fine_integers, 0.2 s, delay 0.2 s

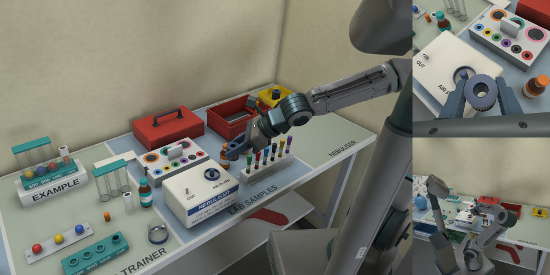R 311 327 172, 18 70 -69, 97 -24 0, 39. Camera -427 446 736, 82 -5 -57, -5 -100 1
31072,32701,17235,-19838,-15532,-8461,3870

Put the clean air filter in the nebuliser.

29177,38071,16450,-19826,-15531,-8477,3351
